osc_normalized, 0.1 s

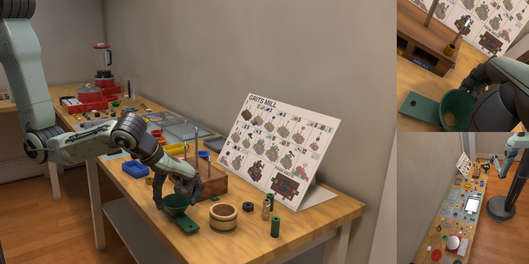R 385 -355 839, 0 1 -100, 98 -18 -1, 71, tips 20 9 148, 31 99 150, 8 99 150, -14 51 67. Base. Camera -6 -1072 1327, 51 79 -33, 84 -54 0

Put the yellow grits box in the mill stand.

[-0.002, -0.006, -0.024, 0.000, 0.000, 0.000, 0.03, 0.000, 0.000, 0.000, 0.000, 0.000, 0.000, 0.000, 0.000, 0.000, 0.000, 0.000, 0.000, 0.000, 0.000, 0.000]
